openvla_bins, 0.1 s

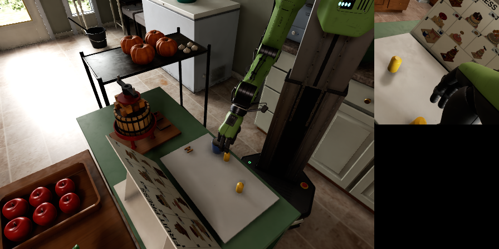R 167 85 888, 1 73 69, -64 53 -56, 35, tips 15 22 124, 24 72 125, 6 72 125, -10 40 66. Base. Camera 771, -2 -73 -68

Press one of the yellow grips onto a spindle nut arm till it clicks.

128 128 128 128 128 128 94 128 128 128 128 128 128 128 128 128 128 128 128 128 128 128
